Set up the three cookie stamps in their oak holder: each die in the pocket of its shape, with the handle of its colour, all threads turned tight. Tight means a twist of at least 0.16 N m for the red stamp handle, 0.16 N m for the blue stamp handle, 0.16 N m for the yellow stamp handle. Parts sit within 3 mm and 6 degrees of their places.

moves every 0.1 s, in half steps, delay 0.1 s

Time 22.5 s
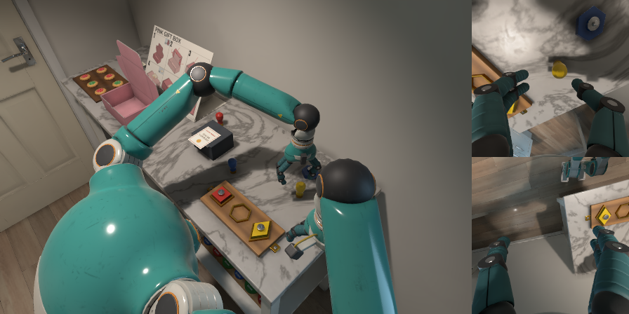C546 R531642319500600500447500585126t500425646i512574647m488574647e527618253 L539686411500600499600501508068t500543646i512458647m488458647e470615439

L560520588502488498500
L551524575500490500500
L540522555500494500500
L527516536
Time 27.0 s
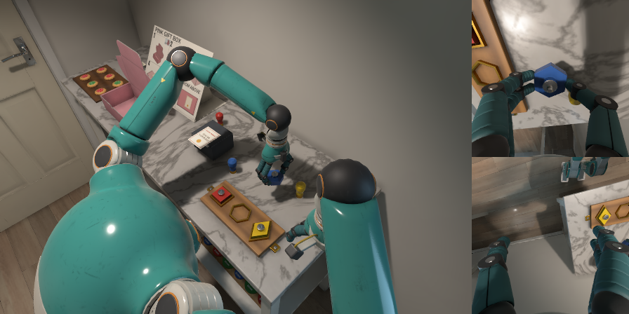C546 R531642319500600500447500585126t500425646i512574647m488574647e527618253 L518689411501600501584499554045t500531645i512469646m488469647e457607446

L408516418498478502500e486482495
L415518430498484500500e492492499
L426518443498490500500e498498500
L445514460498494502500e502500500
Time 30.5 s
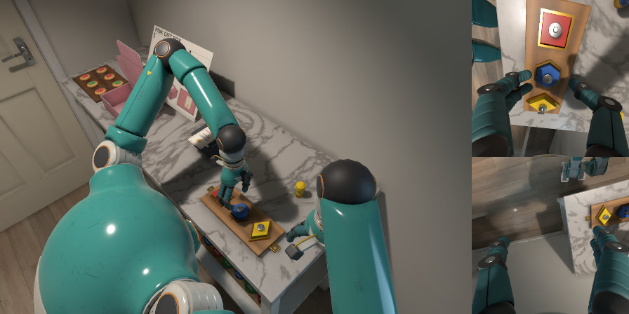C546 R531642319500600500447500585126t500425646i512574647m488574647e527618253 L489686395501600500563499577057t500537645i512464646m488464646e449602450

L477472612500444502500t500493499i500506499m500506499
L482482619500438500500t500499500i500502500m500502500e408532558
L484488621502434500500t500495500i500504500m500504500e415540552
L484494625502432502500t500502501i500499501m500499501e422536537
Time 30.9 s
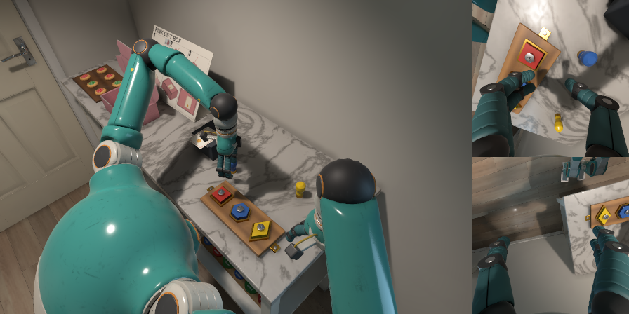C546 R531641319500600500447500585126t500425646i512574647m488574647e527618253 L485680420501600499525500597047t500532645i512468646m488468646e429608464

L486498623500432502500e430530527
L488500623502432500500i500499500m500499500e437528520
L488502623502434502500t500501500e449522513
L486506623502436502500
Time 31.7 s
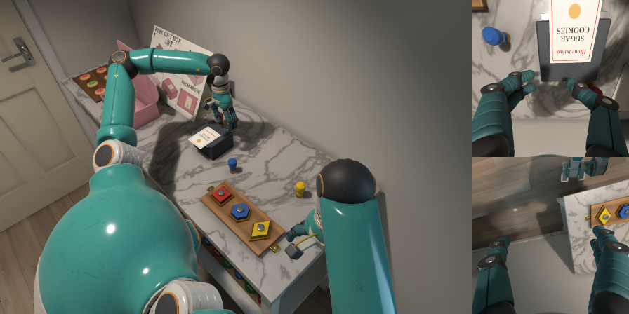C546 R531642319500600500447500585126t500425646i512574647m488574647e527618252 L478682474500600499434501575049t500534646i512468647m488468646e404620474

L477512600502464500500
L474512596502470500500e496506502
L474510590502476500500
L479506574502484500500
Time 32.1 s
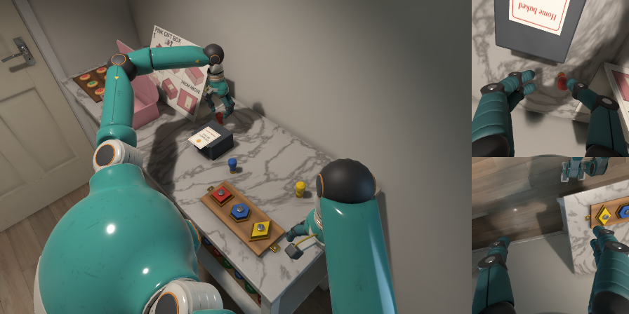C546 R531642319500600500447500585126t500425646i512574647m488574647e526618252 L473684496500600499416501554049t500534646i512468647m488468646e401624475

L485506549502490502500
L492504527502494500500
hold
hold
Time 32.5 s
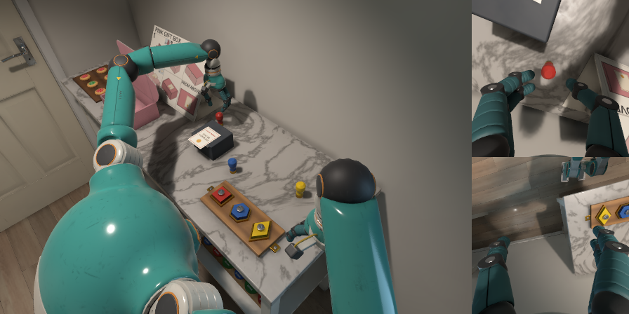C546 R531642319500600500447500585126t500425646i512574647m488574647e526618252 L470685506500600500412500548049t500534646i512468647m488468646e402625475

hold
L504510500500500502500
L506522498t500495500i500504500m500504500
L504540498i500505500m500505500
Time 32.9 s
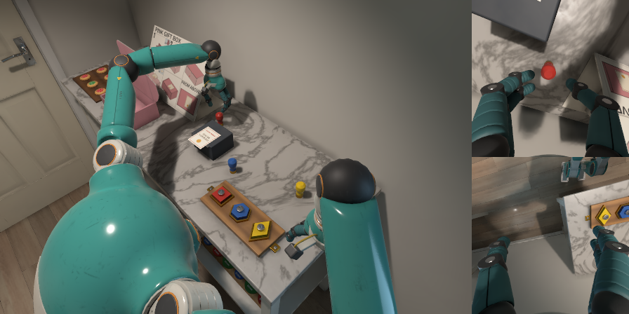C546 R531642319500600500447500585126t500425646i512574647m488574647e527618253 L470687506500600500412500548049t500533646i512468647m488468646e402625475

L502552498t500495500i500505500m500505500
L502546498t500497499i500502500m500502500
L502532500t500491498i500506499m500506499
L500514500t500499500i500501500m500501500
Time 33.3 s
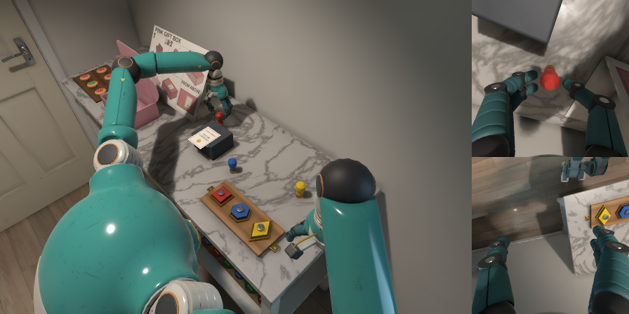C546 R531642319500600500447500585126t500425646i512574647m488574647e527618253 L471696505499600500412499548038t500527645i512473646m488473646e403627476

L498504500
hold
L500500500t500496500i500504500m500504500
hold
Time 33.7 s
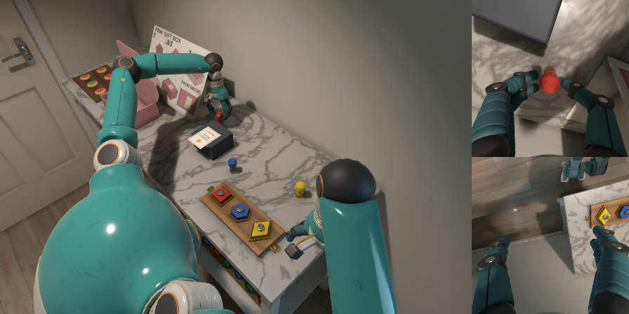C546 R531642319500600500447500585126t500425646i512574647m488574647e527618253 L471698505500600500412500548036t500527645i512474646m488474646e404627476

Lt500495500i500505500m500505500
Lt500496500i500504500m500504500
Lt500496500i500504500m500504500
Lt500501500i500501500m500500501
Lt500494498i500504499m500504499
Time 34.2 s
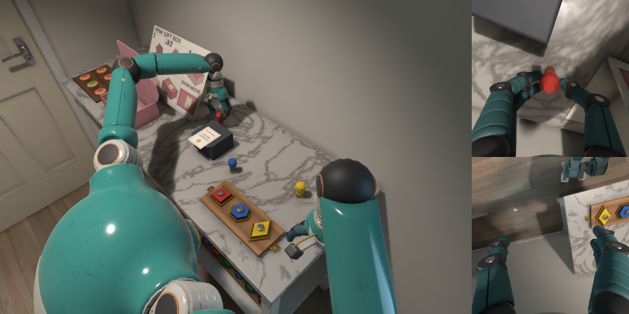C546 R531642319500600500447500585126t500425646i512574647m488574647e527618253 L471698505500600500412500548025t500521646i512479647m488479647e403627476

Lt500488495i500508497m500508497
Lt500483493i500512496m500512495
Lt500485494
Lt500485495i500512496m500512496
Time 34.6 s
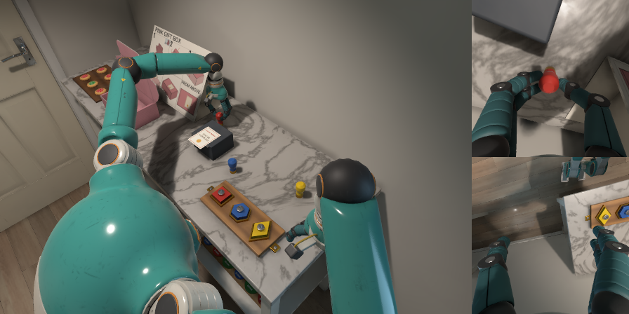C546 R531642319500600500447500585126t500425646i512574647m488574647e527618253 L471698505500600500412500548022t500519644i512480646m488480646e404627476

hold
hold
L502488498
L504472496500502500500
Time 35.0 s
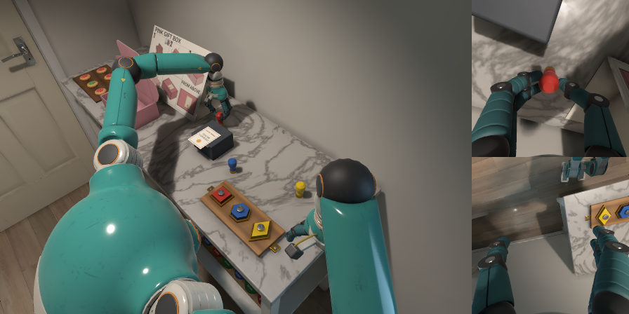C546 R531642319500600500447500585126t500425646i512574647m488574647e527618253 L471697505500600500412500548022t500519645i512480646m488480646e404627476

L513452481500506500500e504482494
L524436464500510500500e507476491
L531426448500516500500e511474491
L532426438500518500500
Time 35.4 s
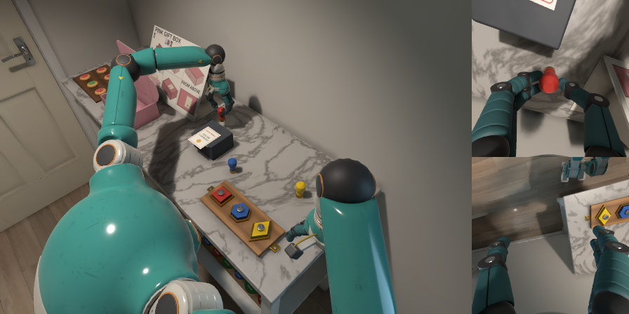C546 R531642319500600500447500585126t500425646i512574647m488574647e527618253 L474686500500600500415500553022t500519645i512480646m488480646e404624475

L527436428500520500500
L519450419498522500500
L508462407498524500500
L501474398498526500500
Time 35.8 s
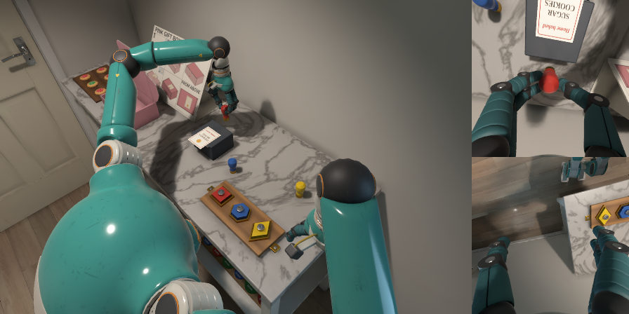C546 R531642319500600500447500585126t500425646i512574647m488574647e527618253 L479673483500600500425500566022t500519645i512480646m488480646e406619473

L497486390498526500500
L494496384500528502500
L496504380498528502500
L500510380498526500500
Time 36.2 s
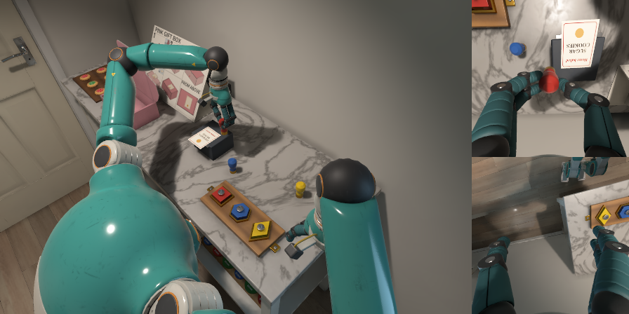C546 R531642319500600500447500585126t500425646i512574647m488574647e527618253 L478670458500600501441499581022t500519645i512480646m488480646e405617472

L502516380498524500500
L500518380498522500500
L500518380498520500500
L500518382498516500500
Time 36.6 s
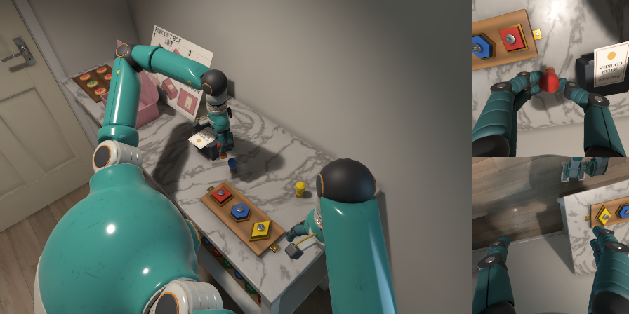C546 R531642319500600500447500585126t500425646i512574647m488574647e527618253 L478674432500600501456499590022t500519645i512480646m488480646e413613470

L497518394498510500500e558466472
L494518412
L496512438
L495508462
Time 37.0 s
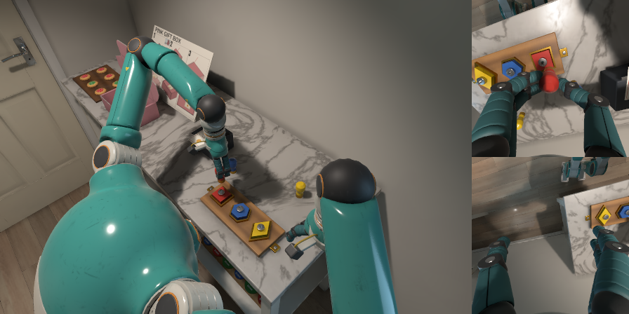C546 R531642319500600500447500585126t500425646i512574647m488574647e527618253 L477678410499600501462499593022t500519645i512480646m488480646e426606464

L499504482
hold
L500500500498500500500
hold
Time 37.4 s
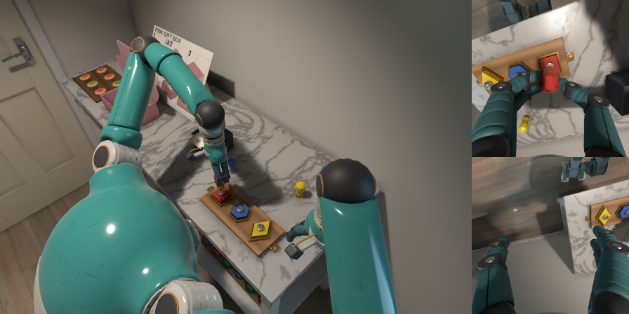C546 R531642319500600500447500585126t500425646i512574647m488574647e527618253 L476678407500600501462499592022t500519645i512480646m488480646e429604462

hold
L500508502
L500516502498500498500
L500518502
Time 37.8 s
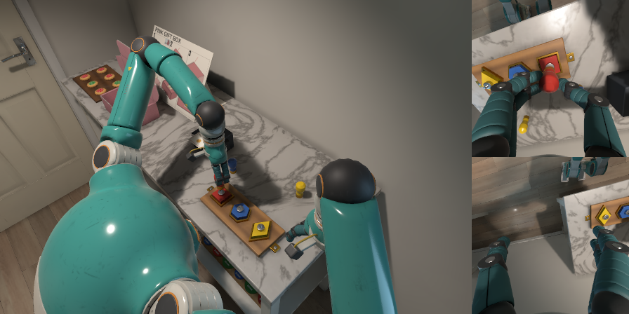C546 R531642319500600500447500585126t500425646i512574647m488574647e527618253 L476680407500600500462500592022t500519645i512480646m488480646e429605462

L500516502
L500514500
L500514500
L500512500
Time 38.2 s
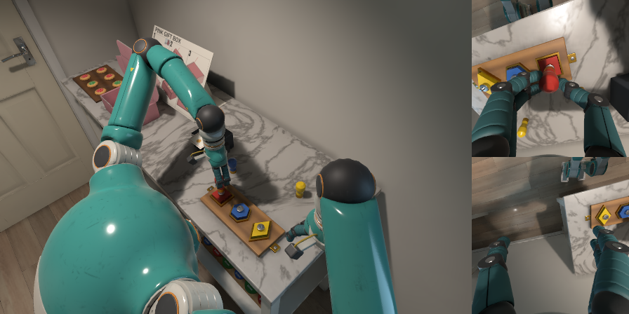C546 R531642319500600500447500585126t500425646i512574647m488574647e527618253 L476683407500600499462501592022t500519645i512480646m488480646e430607463

L500510500
L500508500
L500504500500506500500
L500502500500516500500
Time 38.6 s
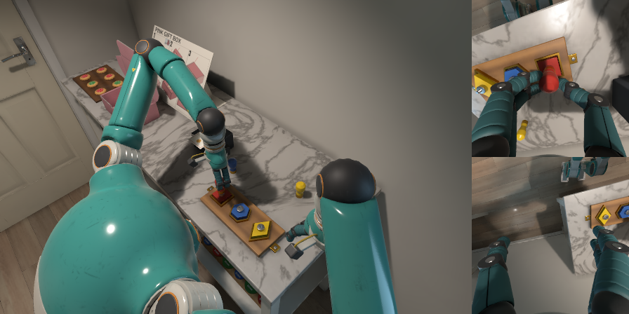C546 R531642319500600500447500585126t500425646i512574647m488574647e527618253 L476685407500600499462501593022t500519645i512480646m488480646e431607464

L502502500500532500500
L502500500500566500500e504506502
L502500500500596498500
L500500500500610498500
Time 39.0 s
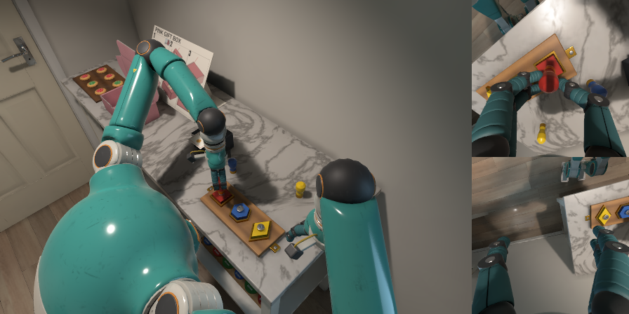C546 R531642319500600500447500585126t500425646i512574647m488574647e527618253 L476685407500600499499501600022t500519645i512480646m488480646e431608464

L500500500500612498500e509518507
L500502498500612500500
L500502498500614500500
L500500500500614498500e506518506
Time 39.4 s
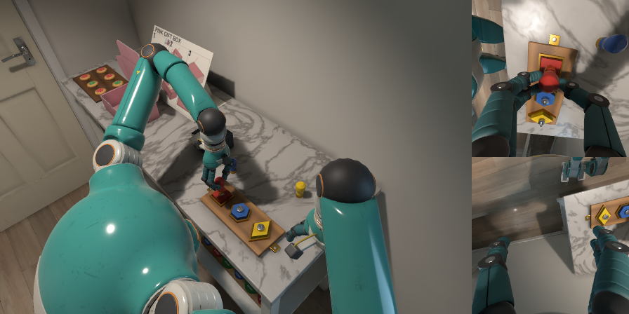C546 R531642319500600500447500585126t500425646i512574647m488574647e526618252 L477685407500600499575500567022t500519645i512481646m488480646e433612466

L500500500500612498500
L500502498500612500500
L500502498500612500500e508516505
L498502498500614500500
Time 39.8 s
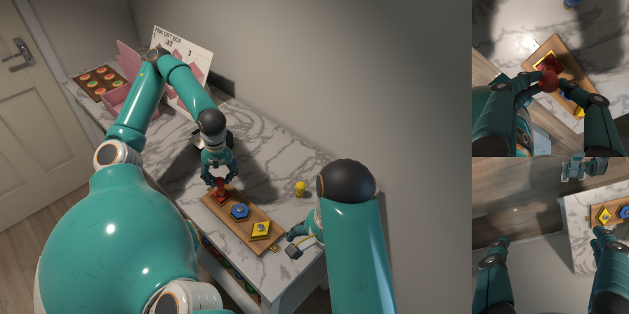C546 R531642319500600500447500585126t500425646i512574647m488574647e526618252 L477685407500600500599500487022t500519645i512481646m488480646e435617468

L498500498500614498500
L498500500498612498500e502518506
L498502500500612500500
L498502500500612500500e506514504
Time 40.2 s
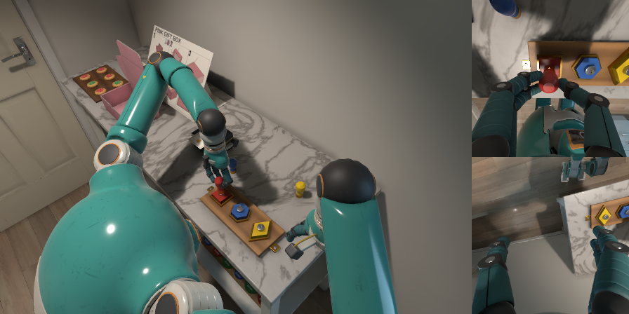C546 R531642319500600500447500585126t500425646i512574647m488574647e527618253 L477685407500600499556499417022t500519645i512481646m488480646e436621469

L498502500500614500500
L498502500500612498500
L498502500498612498500e504522506
L500502502498612500500
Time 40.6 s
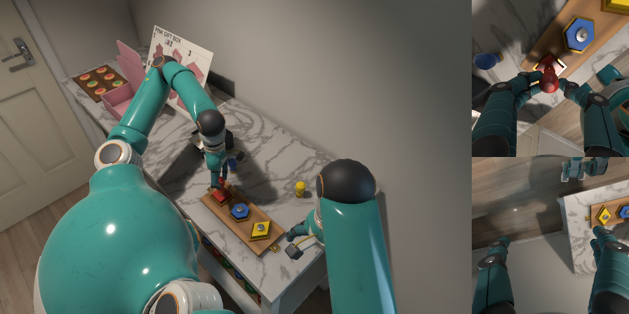C546 R531642319500600500447500585126t500425646i512574647m488574647e527618253 L476685406501600500473500404022t500519645i512481646m488480646e437625470

L500500502500612500500e504514504
L500502500500614500500
L498502500500614498500
L500500502500612498500e506520504
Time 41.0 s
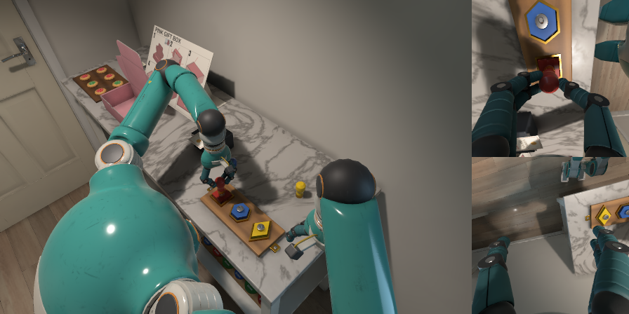C546 R531642319500600500447500585126t500425646i512574647m488574647e527618253 L476685407500600500410500457022t500519645i512481646m488480646e438629471

L500500502500612500500
L500502502500612500500e506520504
L500502500500610500500
L500500500500600500500e506514502
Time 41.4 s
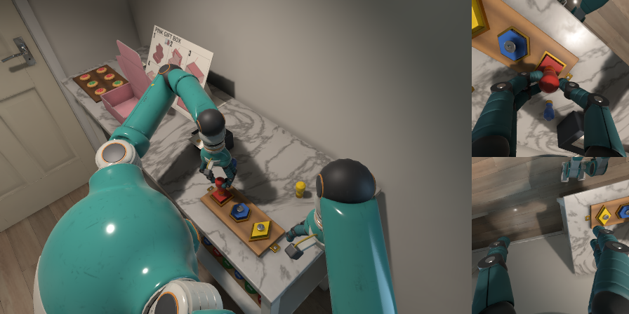C546 R531642319500600500447500585126t500425646i512574647m488574647e526618252 L476685407500600500408500539022t500519645i512481646m488480646e440633472

L502500500498582500500
L500500500500546500500
L500500500500516500500
hold
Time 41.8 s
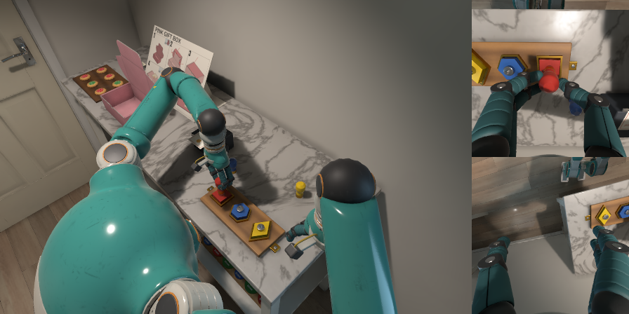C546 R531642319500600500447500585126t500425646i512574647m488574647e527618253 L476685407500600500437500578022t500519645i512481646m488480646e441636472

hold
Lt500489496i500509497m500509497
L500498498t500496499i500503499m500503499
Lt500501500i500499500m500499500
L500496500500492500500t500502500i500498500m500498500
L500498500500454500500t500503500i500497500m500497500
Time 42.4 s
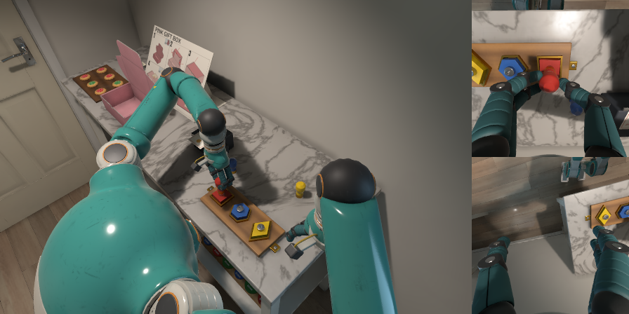C546 R531642319500600500447500585126t500425646i512574647m488574647e527618253 L476685407500600499437500578025t500521645i512479646m488479646e441636472

L500500500500412500500t500503500i500496500m500496500e490480499
L500500498500394500500i500497500m500497500
L500500498500392502500t500502500
L500500500500392502500t500502500i500499500m500499500e492478497
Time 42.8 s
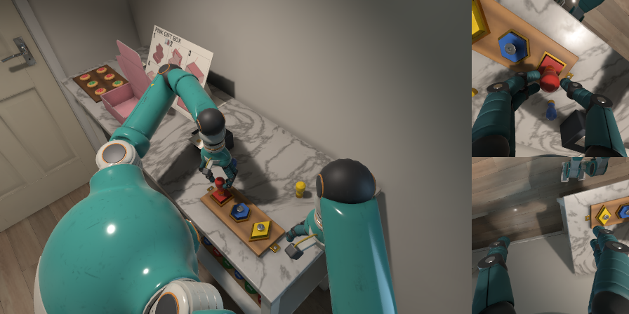C546 R531642319500600500447500585126t500425646i512574647m488574647e527619253 L476685407500600499403500524032t500524646i512476646m488476646e440633472

L500500500502390500500
L500500500502390500500
L500500500500392502500i500499500e494482496
L502500500500390502500
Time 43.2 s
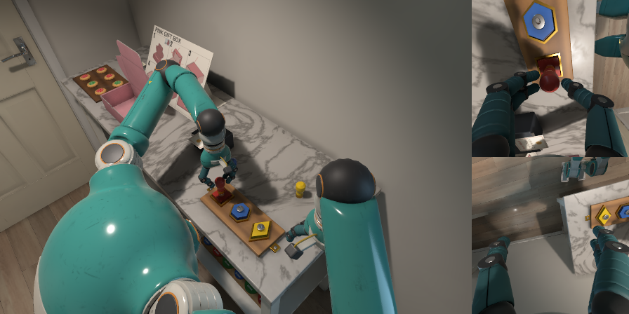C546 R531642319500600500447500585126t500425646i512574647m488574647e527618253 L476685407500600500417500445034t500526646i512475646m488475646e439629471

L500500498500390500500
L500500498500392500500e492478495
L500500500500392500500
L502500500500390500500
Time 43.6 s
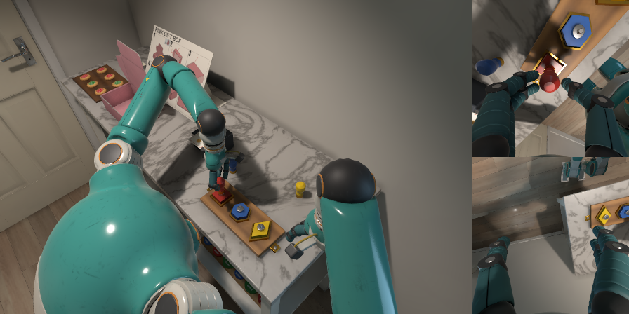C546 R531642319500600500447500585126t500425646i512574647m488574647e526618252 L476685407500600500484500401034t500526646i512475646m488475646e437625470

L502500502500390502500e494482494
L502498502500390502500
L502498500500392500500
L500500500500392500500e493482492
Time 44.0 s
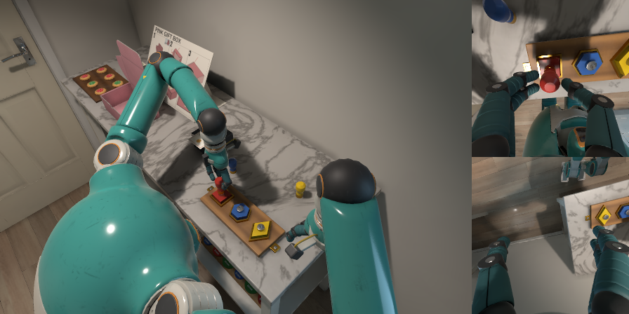C546 R531642319500600500447500585126t500425646i512574647m488574647e527618253 L477685407500600499563499422034t500526646i512475646m488475646e436621469

L500502500500390502500
L500500500500390502500
L500500502500392502500e493482492
L500500502502392502500
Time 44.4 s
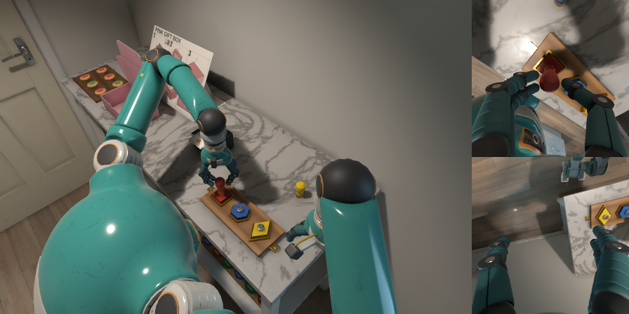C546 R531642319500600500447500585126t500425646i512574647m488574647e527618253 L477685407500600499600500494034t500526646i512475646m488475646e435617468

L500500502502394500500
L500500500500404500500e491482493
L498500500500422500500t500496500i500504500m500504500
L500500500500456500500t500495500
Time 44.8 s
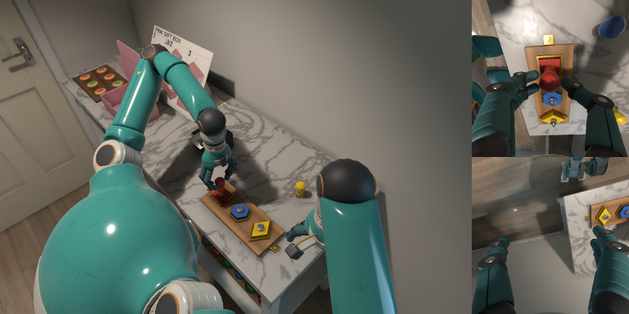C546 R531642319500600500447500585126t500425646i512574647m488574647e527618253 L477685407500600500577500564034t500526646i512475646m488475646e433613466

L500500500500484500500t500495500i500504500m500504500
Lt500495500i500504500m500504500
Lt500500499i500504500m500504500
Li500504500m500499500
Lt500493498i500503499m500503499
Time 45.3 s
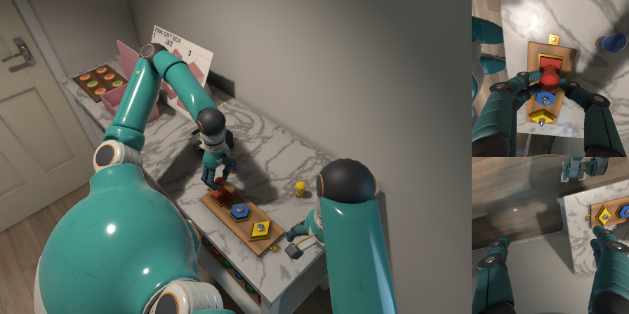C546 R531642319500600500447500585126t500425646i512574647m488574647e527618253 L477685407500600500568500574026t500522646i512480647m488480647e433612466

Lt500486496i500506498m500508498
L500500500500508500500t500484495i500508497m500510497
L500500500500546500500t500489496i500508497m500509497
L500502500500588500500e506514506
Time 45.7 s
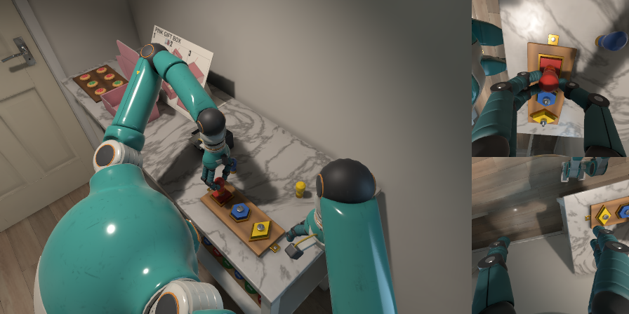C546 R531642319500600500447500585126t500425646i512574647m488574647e527618253 L477685407500600500573500568022t500519645i512480646m488480646e433612466

L500502500500606500500t500489496
L500502498500610500500t500488496i500509497m500509497
L500502498500610500500t500486495i500510497m500511497e508514505
L500502500500608498500t500484494i500511496m500512496
